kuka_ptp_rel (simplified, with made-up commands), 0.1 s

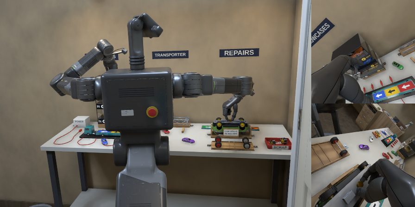R joints 76 56 -84 43 121 -97 -119, 452 -480 103, 0 0 -100, -24 97 0, 5, tips 14 33 124, 16 61 125, 6 43 73, -10 40 65, -21 39 59. L joints 83 43 -49 112 63 -107 53, 476 194 365, -1 0 -100, -100 0 1, 96, tips 15 12 123, 21 -106 124, 4 -106 125, -13 -107 122, -28 -104 102. Torso joints 327. Base. Camera -1241 -144 669, 96 6 -26, 5 -100 -5

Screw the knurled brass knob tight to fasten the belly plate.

R: PTP_REL {A1 -2.22, A2 4.63, A3 1.49, A4 7.04, A5 1.34, A6 8.43, A7 10.68}
R: GRIP(0.0)
